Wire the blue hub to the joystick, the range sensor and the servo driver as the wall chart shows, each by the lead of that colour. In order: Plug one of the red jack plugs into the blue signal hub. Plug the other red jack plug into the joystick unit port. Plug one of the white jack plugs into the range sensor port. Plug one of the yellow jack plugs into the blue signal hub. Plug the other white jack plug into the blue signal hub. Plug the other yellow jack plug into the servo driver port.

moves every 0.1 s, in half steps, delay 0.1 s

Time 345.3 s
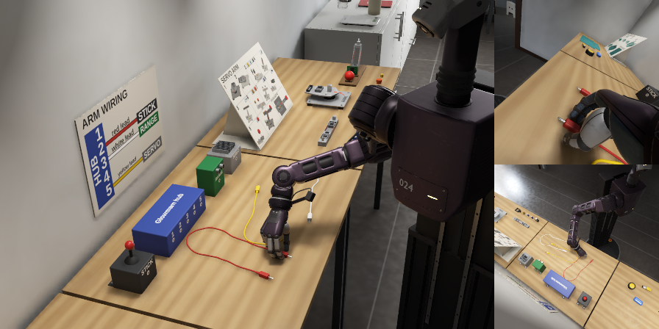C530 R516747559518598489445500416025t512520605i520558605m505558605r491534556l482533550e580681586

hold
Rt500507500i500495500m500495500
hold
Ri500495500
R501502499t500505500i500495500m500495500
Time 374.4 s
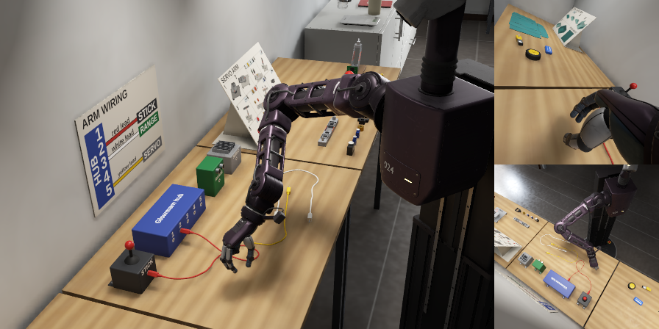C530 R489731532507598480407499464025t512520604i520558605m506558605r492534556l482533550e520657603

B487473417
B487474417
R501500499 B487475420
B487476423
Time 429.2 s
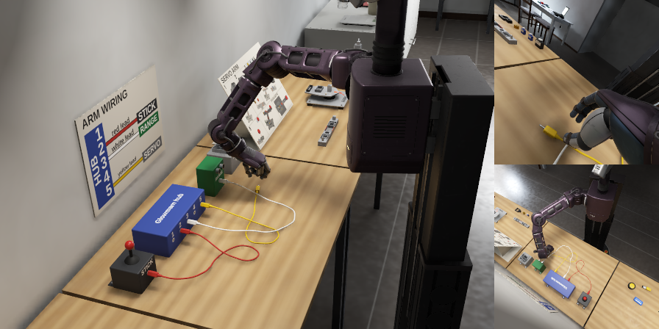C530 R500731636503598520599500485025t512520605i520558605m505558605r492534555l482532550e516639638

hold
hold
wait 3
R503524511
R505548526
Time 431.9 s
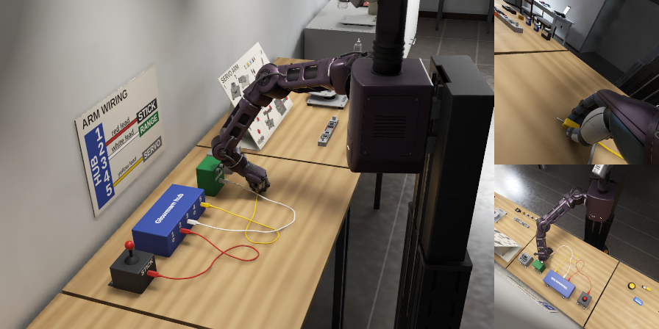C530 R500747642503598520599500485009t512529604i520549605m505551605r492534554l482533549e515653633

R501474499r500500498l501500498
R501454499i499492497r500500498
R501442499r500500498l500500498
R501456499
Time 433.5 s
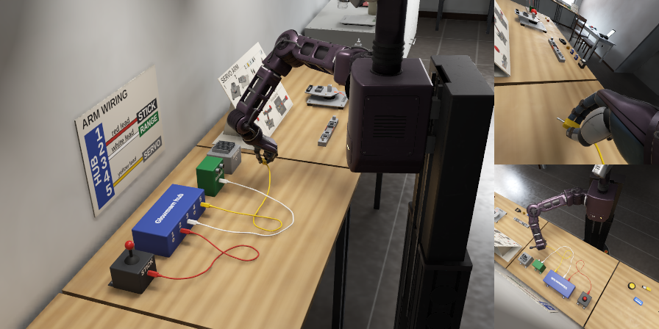C530 R507729657485598516593509536008t512529604i520549605m506551604r492534548l482534544e529635649

R521512549481438529500e633520547
R513516548477440528500e621514531
R500522544472438526500e592512518
R489526544467438523500e559514507
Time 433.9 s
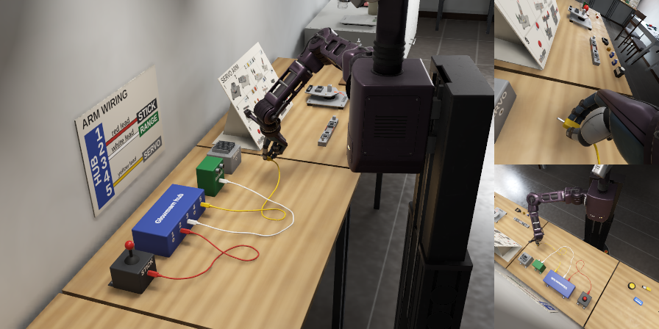C530 R509731665467594494571529564008t512529604i520549605m506551604r492535548l482534544e554637659

R476528542471448519500e513512502
R464526537478464512500e479514495
R456518526490480507500
R464514515
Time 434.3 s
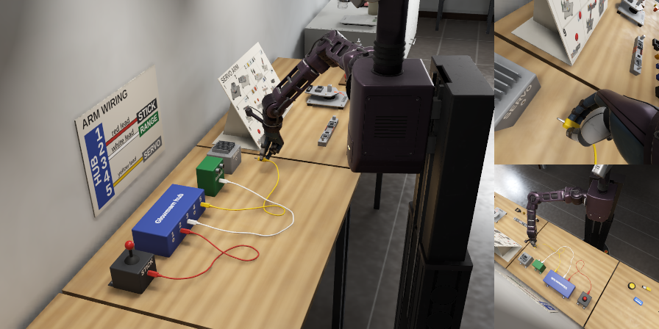C530 R504737672463585463539551577008t512529604i520549605m506551604r492535548l482534544e559640660

R477506508
R490502504
R496500501501500501500
hold
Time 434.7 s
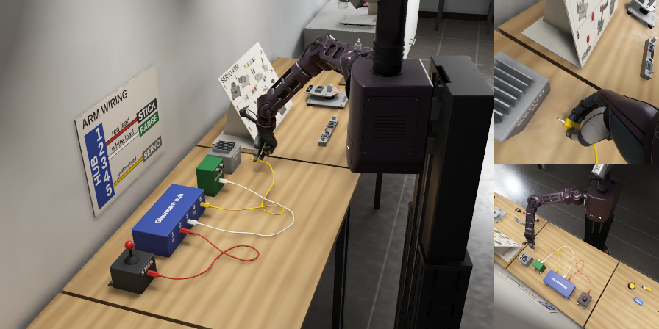C530 R500738674463585462538551577008t512529604i520549605m506551604r492535548l482534544e554642659

hold
hold
hold
Rt504515495i499493498m499493497r500501499l500501499
hold
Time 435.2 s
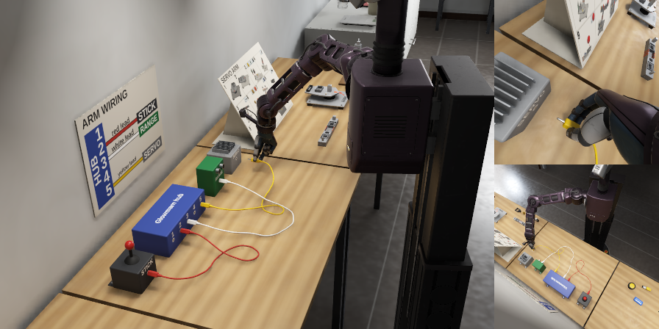C530 R500738674463585462537551577008t512529604i520549605m506551604r492535548l482534543e554642659

hold
hold
hold
R477502505499498499500t501514495i498491497r500501500
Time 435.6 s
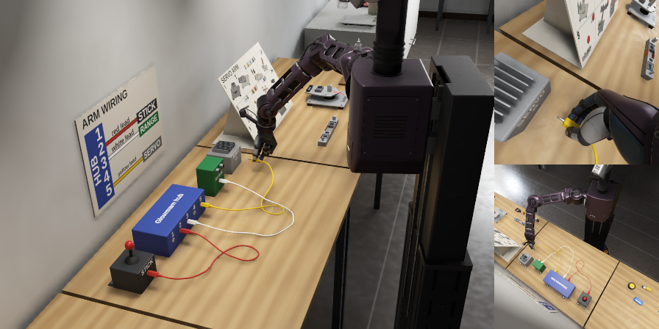C530 R500738674463585462537551577008t514529604i521550606m505551604r492535547l482535543e554642659

R456504509497496497500
R450504512
R462502509
R477498505
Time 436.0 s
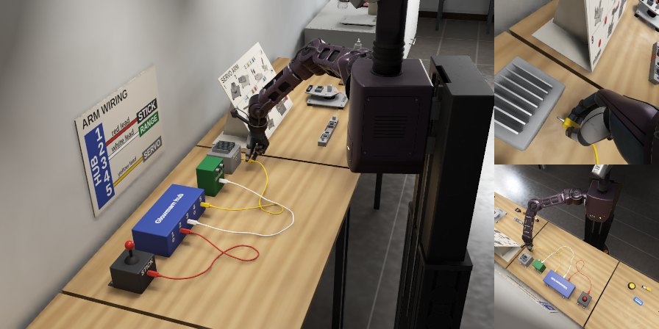C530 R493739676465585460537552577008t513529604i521550606m505551604r492536547l482535543e548644657

R486498502
R491498503503500500500
R493498501
R494498500
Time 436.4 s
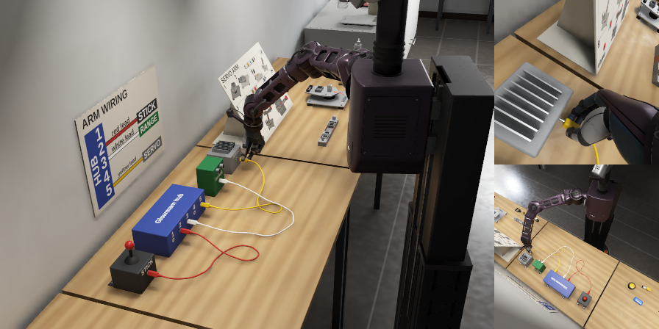C530 R490739678465585461537551578008t512529604i521549606m505551604r492536547l482535543e545646655

hold
hold
hold
R497498497t504524489i497488495m499489495r500500501l500500501
R496498496t506536479i496482491m499483491
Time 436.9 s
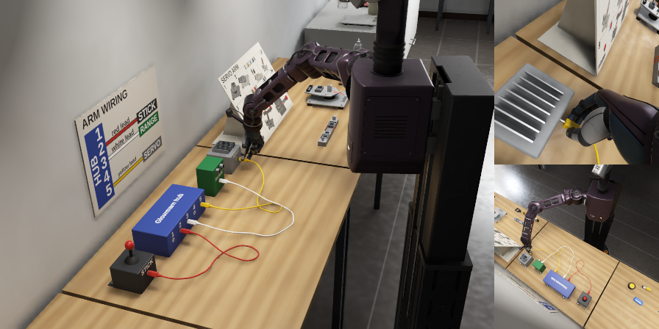C530 R490739678465585461537551578008t512529604i521549605m505551604r492536547l482535543e544646655

R493498496t507537477i495480490m499482490
R490498498t507537477i497479490r499500499
R489498500i499478489l500500499
R483498500i496479490
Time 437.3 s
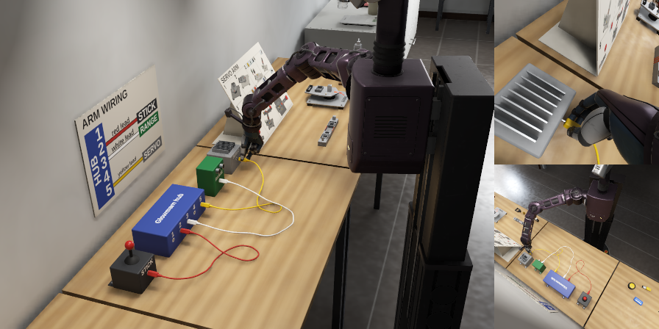C530 R489739678465585461537551578006t511531604i520549605m505550604r491536547l482535543e543646655

R483498497m499482490
R480496497
R476496498
R473496498
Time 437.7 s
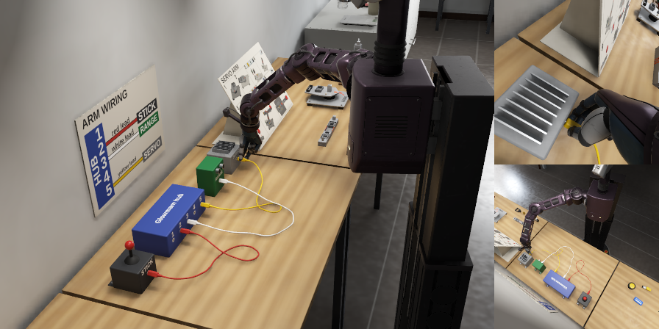C530 R487739678465585461537551578006t511531604i519550606m504551605r491536547l481535543e542647654

R470496498
R473498498
hold
hold
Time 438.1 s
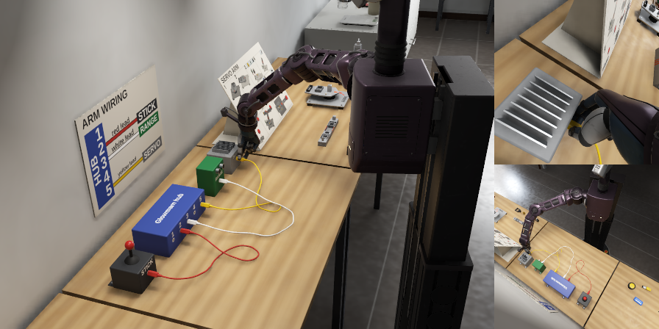C530 R486739679466586461538550578006t509532603i519550606m504551605r491536547l481535543e540648653

R487500495
R499500496
R507502496
R510502496
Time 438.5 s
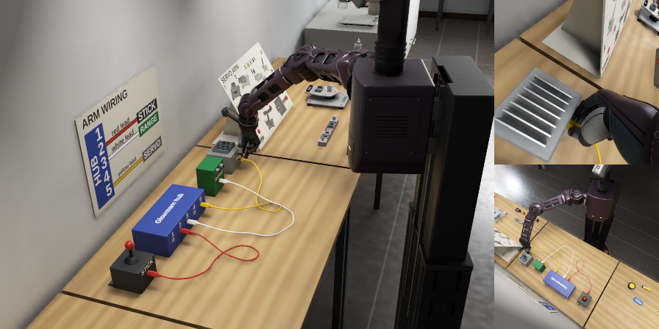C530 R486739679465585461537551578006t510531603i519550606m504551605r491536547l481535543e541648653

hold
R507500496
hold
hold
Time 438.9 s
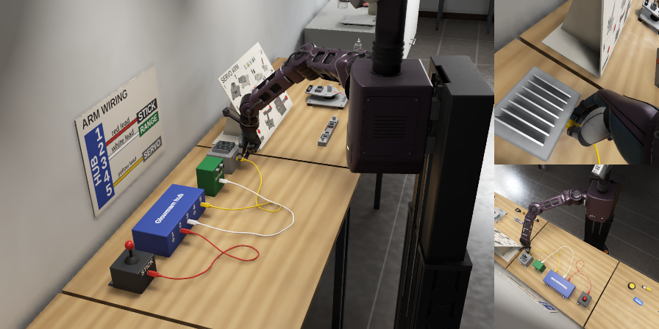C530 R487739678464585461536551578007t512531604i519550606m505551605r491536547l481535543e542647654

R501500499t504529485i498483493m500486493
R500500500t501511496i499494498m500495498
R499500499t500499500i499501500m499501500
Rt500497500i499503500m499503500
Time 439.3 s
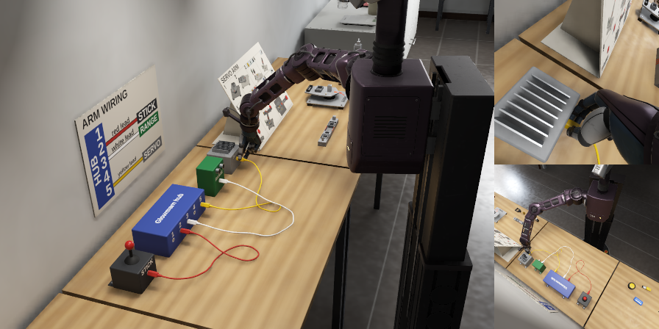C530 R487739679465585461537551578008t512530604i521550606m506551605r491536547l481535543e542647654

Rt500496500i499505500m499505500
R501498499t501491500i500509500m500509500r500499504l501499503
R510488502t501491500i500506500m500505500r500499503
R524474505t501495500m500501500r500498506l501499505
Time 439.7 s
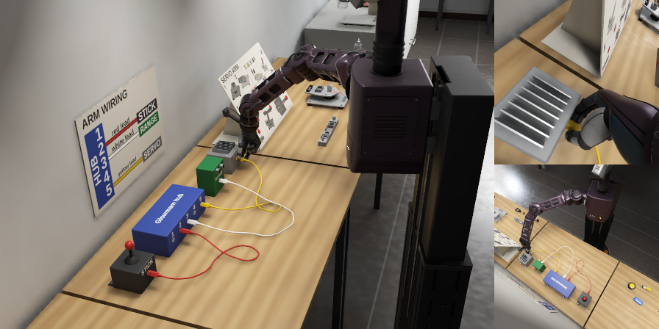C530 R487739679465585461537551578018t512525604i520555606m505556605r491536547l481534543e542647654

R544462505r500500503l500499502
R559452501t500495500i500506499m500505500r500500503
R561446492t500491500i500509499m500510500l500500501
R554440484i500508500r500500502l500500502
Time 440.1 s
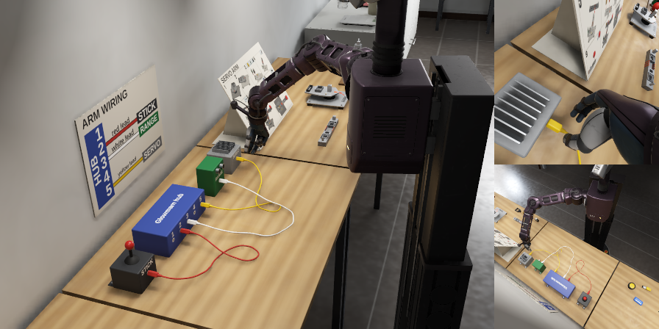C530 R495732680465585461537551578030t512518604i520561605m505561605r491535553l482533547e551642658

R550438480
R547438480
R539450483r500500501l501500501
R527464488
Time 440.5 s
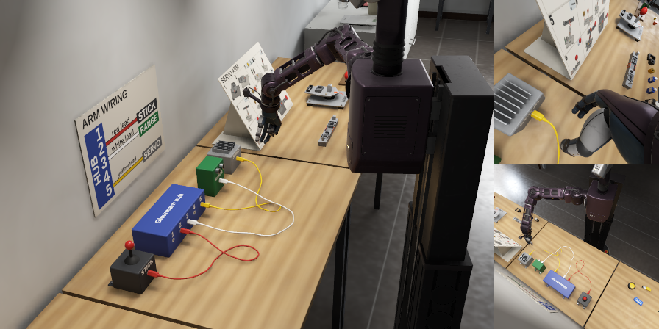C530 R505720677464585462537551578044t512511604i520567605m505568605r491534554l481533549e567636661

R514480492r500499501
hold
hold
hold
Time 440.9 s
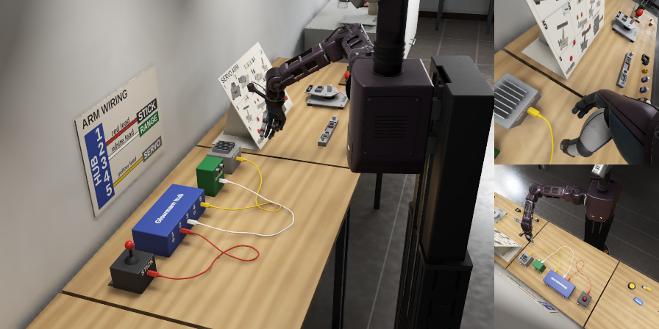C530 R508717676465585461537551578044t512511604i520567605m505568605r491534556l482533550e573635661

hold
hold
hold
hold
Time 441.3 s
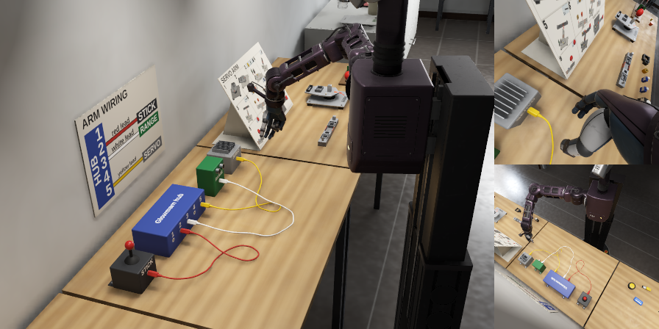C530 R508717676465585461537551578044t512511604i520567605m505568605r491534556l482533550e573635661

hold
hold
hold
hold
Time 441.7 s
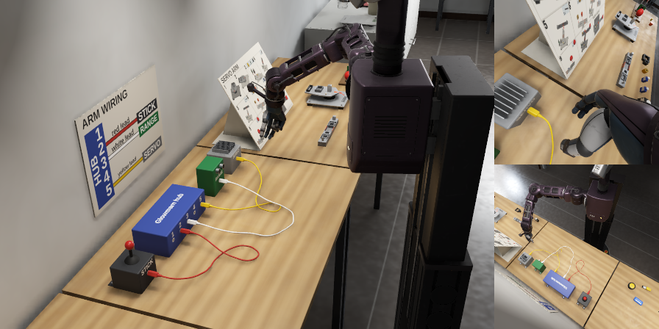C530 R508717676465585461537551578044t512511604i520567605m505568605r491534556l482533550e573635661

done
